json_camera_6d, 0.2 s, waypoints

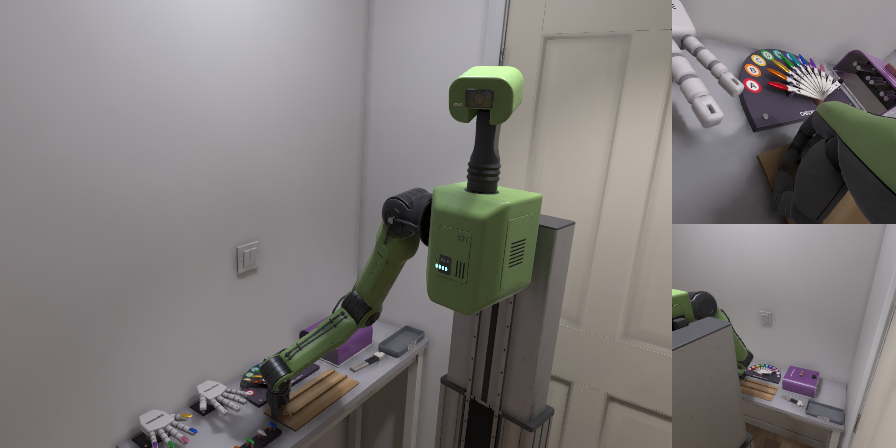R -172 540 1419, -2 97 26, 0 -26 97, 1, tips 17 35 106, 18 58 107, 7 43 69, -10 41 61. Base. Camera 902, 3 -96 -26
{"arm": {"position": [-0.172, 0.540, 1.419], "rotation": [-1.000, -0.021, -0.009, -0.003, -0.258, 0.966], "gripper": 0.001, "thumb": [0.017, 0.035, 0.106], "index": [0.018, 0.058, 0.107], "middle": [0.007, 0.043, 0.069], "ring": [-0.010, 0.041, 0.061]}, "base": [0.000, 0.000, 0.000]}

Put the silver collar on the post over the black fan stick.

{"arm": {"position": [-0.172, 0.531, 1.417], "rotation": [-1.000, -0.027, -0.011, -0.003, -0.268, 0.963], "gripper": 0.000, "thumb": [0.017, 0.036, 0.106], "index": [0.018, 0.056, 0.107], "middle": [0.007, 0.043, 0.069], "ring": [-0.010, 0.041, 0.061]}, "base": [0.000, 0.000, 0.000]}
